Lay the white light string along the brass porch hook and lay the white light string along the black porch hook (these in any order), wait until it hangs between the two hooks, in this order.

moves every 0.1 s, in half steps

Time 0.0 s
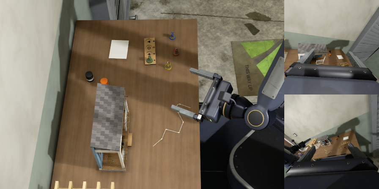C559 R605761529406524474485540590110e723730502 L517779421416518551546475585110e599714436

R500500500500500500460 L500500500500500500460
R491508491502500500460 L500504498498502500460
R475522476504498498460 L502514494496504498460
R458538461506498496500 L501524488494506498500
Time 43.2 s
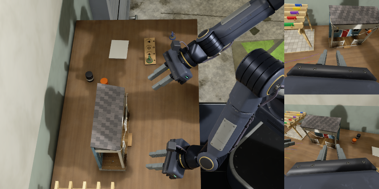C559 R494820452419552471467500594031e605749490 L491835390422559520525500597030e563730399

hold
hold
hold
hold
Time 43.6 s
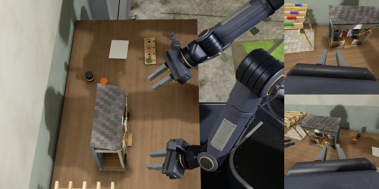C559 R494820452419552471467500594031e605749490 L491835390422559520525500597030e563730399

hold
hold
hold
hold
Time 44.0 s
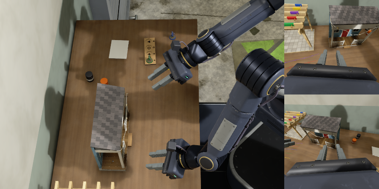C559 R494820452419552471467500594031e605749490 L491835390422559520525500597030e563730399

hold
hold
hold
hold
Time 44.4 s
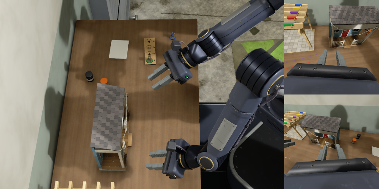C559 R494820452419552471467500594031e605749490 L491835390422559520525500597030e563730399

hold
hold
hold
hold
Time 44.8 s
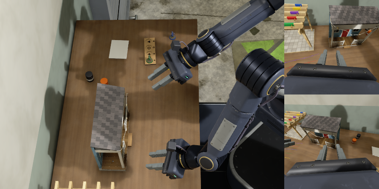C559 R494820452419552471467500594031e605749490 L491835390422559520525500597030e563730399

hold
hold
hold
hold
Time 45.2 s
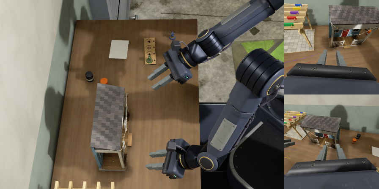C559 R494820452419552471467500594031e605749490 L491835390422559520525500597030e563730399

hold
hold
hold
hold
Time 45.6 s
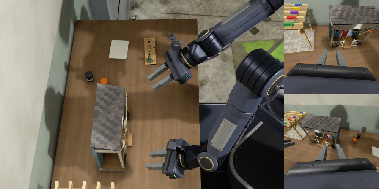C559 R494820452419552471467500594031e605749490 L491835390422559520525500597030e563730399

hold
hold
hold
hold
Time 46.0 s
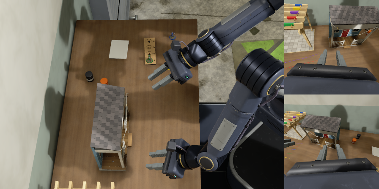C559 R494820452419552471467500594031e605749490 L491835390422559520525500597030e563730399

hold
hold
hold
hold
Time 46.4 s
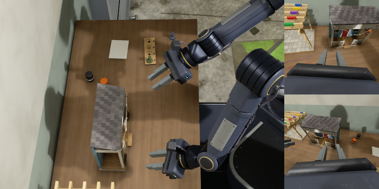C559 R494820452419552471467500594031e605749490 L491835390422559520525500597030e563730399

hold
hold
hold
hold
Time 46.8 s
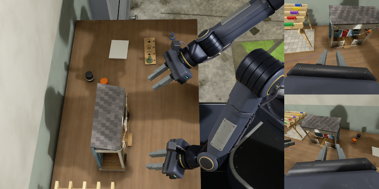C559 R494820452419552471467500594031e605749490 L491835390422559520525500597030e563730399

hold
hold
hold
hold
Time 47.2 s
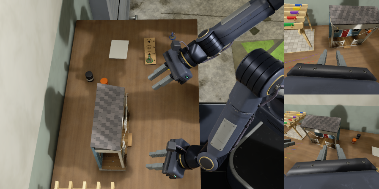C559 R494820452419552471467500594031e605749490 L491835390422559520525500597030e563730399

hold
hold
hold
hold
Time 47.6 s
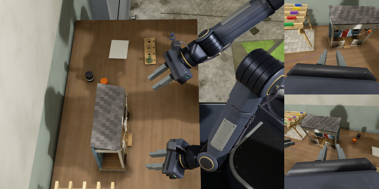C559 R494820452419552471467500594031e605749490 L491835390422559520525500597030e563730399

hold
hold
hold
hold
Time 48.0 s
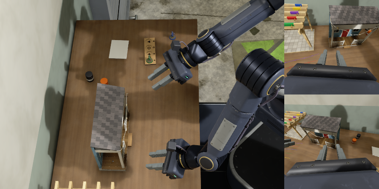C559 R494820452419552471467500594031e605749490 L491835390422559520525500597030e563730399

hold
hold
hold
hold
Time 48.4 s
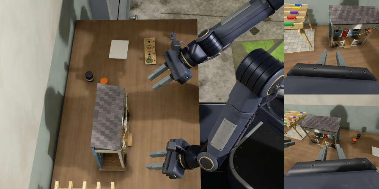C559 R494820452419552471467500594031e605749490 L491835390422559520525500597030e563730399

hold
hold
hold
hold
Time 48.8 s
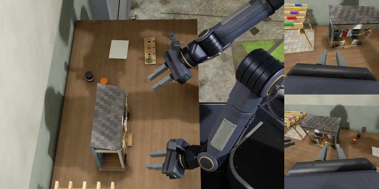C559 R494820452419552471467500594031e605749490 L491835390422559520525500597030e563730399

hold
hold
hold
hold
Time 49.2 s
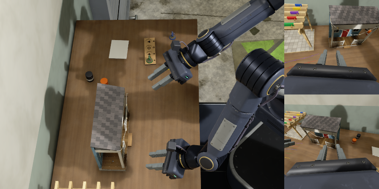C559 R494820452419552471467500594031e605749490 L491835390422559520525500597030e563730399

hold
hold
hold
hold
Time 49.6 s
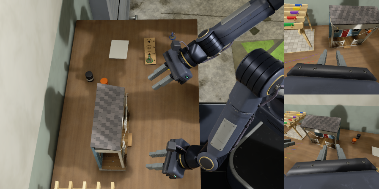C559 R494820452419552471467500594031e605749490 L491835390422559520525500597030e563730399

hold
hold
hold
hold
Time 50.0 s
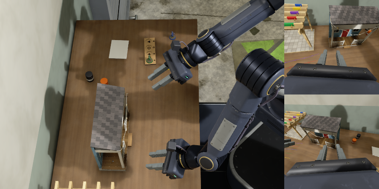C559 R494820452419552471467500594031e605749490 L491835390422559520525500597030e563730399

done
